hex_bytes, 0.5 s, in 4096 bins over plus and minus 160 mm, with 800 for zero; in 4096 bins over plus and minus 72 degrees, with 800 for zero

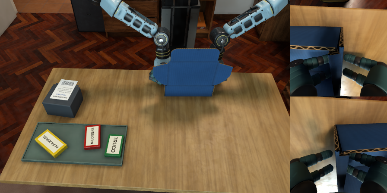R 72 791 827, 8 97 -25, 100 -9 -3, 23, tips 19 -19 109, 19 19 109, -19 19 109, -19 -20 109. L 268 792 820, -7 97 -21, 100 7 -3, 18, tips 19 18 108, 19 -16 108, -19 -17 108, -19 17 108. Base. Camera 802, -2 73 69, 100 2 0

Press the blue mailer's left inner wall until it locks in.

80882B7EF71C951826CC38008008008008008008008008008008008007F58337F67666AE80ED4C800800800800800800800800800800800800800800800
